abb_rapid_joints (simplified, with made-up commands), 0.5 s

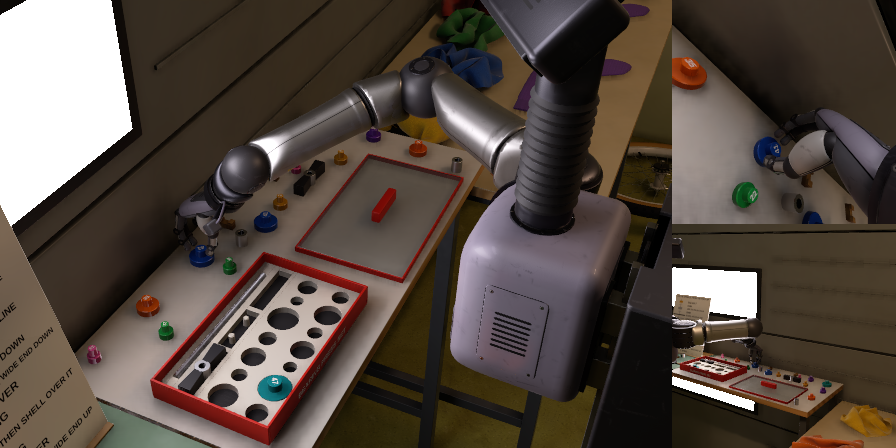R joints 96 37 70 91 57 57 -107, 599 -98 31, 0 0 -100, 100 -7 0, 26, tips 13 20 104, 20 59 105, 5 59 106, -9 34 55. Torso joints 806. Base. Camera -87 762 914, 36 -70 -61, -89 -46 0
MoveAbsJ [95.5,37.3,69.6,91.3,57.3,57.0,-107.0], v10, fine, tool0;
g_MoveTo 26.2;
Set_thumb [12.7,20.0,104.3];
Set_index [20.3,59.0,105.4];
Set_middle [4.9,58.6,105.6];
Set_ring [-8.7,34.0,55.0];
Set_torso [806.3];
Set_base [0.0,0.0,0.0];

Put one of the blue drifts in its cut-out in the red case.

MoveAbsJ [95.0,37.2,69.2,91.2,56.5,56.4,-106.3], v20, fine, tool0;
g_MoveTo 17.9;
Set_thumb [12.6,24.0,104.4];
Set_index [20.3,54.0,105.4];
Set_middle [4.9,53.6,105.5];
Set_ring [-8.7,33.5,54.7];
Set_base [-0.1,-0.1,0.0];
